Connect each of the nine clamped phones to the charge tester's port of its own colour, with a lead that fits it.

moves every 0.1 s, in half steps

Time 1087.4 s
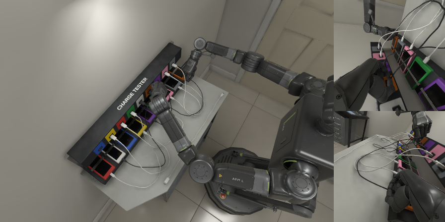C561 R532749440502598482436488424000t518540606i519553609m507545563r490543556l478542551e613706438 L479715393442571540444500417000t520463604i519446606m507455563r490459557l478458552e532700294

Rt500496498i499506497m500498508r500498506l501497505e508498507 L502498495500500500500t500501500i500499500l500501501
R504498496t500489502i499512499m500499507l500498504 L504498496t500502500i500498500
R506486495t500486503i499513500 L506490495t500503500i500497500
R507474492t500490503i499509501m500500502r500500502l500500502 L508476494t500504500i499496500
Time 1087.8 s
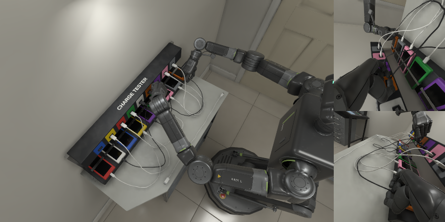C561 R533749440502598482436488424007t518531607i518563607m507543571r490541562l478539556e615706439 L479715393442571540444500417000t520464604i519445606m507456565r490460557l478459553e532700293

R519460488t500497499i500502500m499500504r500500502 L519468484t499507501i499492501m500500504r500500502l501501502
R535450480r500500502 L535470471t498505502i498492502m500500506r500499505l501501504
R553446471i500499500r500500502l500500502 L552484456t498504502m499500506r500500505
R565444465r500500502 L567494446m499500505l500500503e495518424
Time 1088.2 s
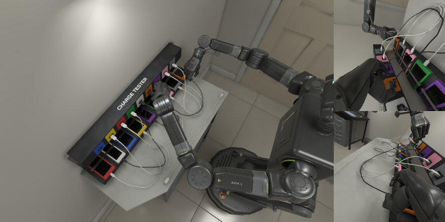C561 R538741437502598482436488424011t518528606i518565608m506543574r490541564l478539558e623706444 L484710389441571540444500417009t518470606i518436607m507456570r490459561l479460556e531700287

R569448463 L567502441i500499500m500500504r500500502
R565454465l501500501 L561504447m500500502r500500502l500500502
R553464471e551492521 L548506458m500500502
R539472480 L536502468r500500502
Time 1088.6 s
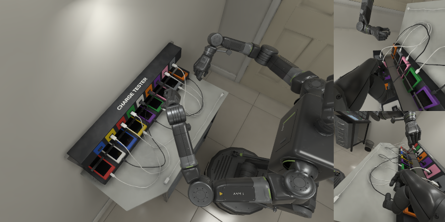C561 R550732431502598483436488424011t518528606i518565608m506543574r490541566l479539559e636706450 L496711379441570540444500417010t518471606i518435608m506457573r490460564l478460558e531704273

R524482486 L523500479r500500502l500500501
R512490492
hold
Ll501501501
